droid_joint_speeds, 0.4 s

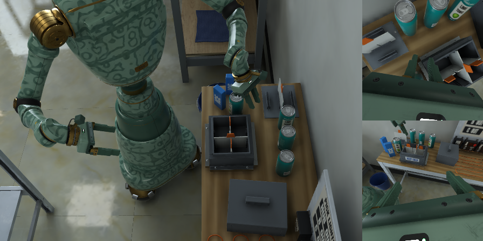R joints -2 38 17 120 -118 92 -92, 397 -269 272, 42 76 -50, 91 -33 26, 110. L joints 38 39 -46 101 61 -101 85, 517 258 145, 42 9 -90, 20 -98 0, 26. Torso joints 445. Base. Camera 1170 -422 1397, -50 27 -82, 59 80 -10

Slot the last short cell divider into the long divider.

[0.00, 0.00, 0.00, 0.00, 0.00, 0.00, 0.00, 0.00, -0.31, 0.77, 0.24, -0.06, 0.52, 1.20, -1.96, 0.77, 0.000, 0.000, 0.000, 0.000]
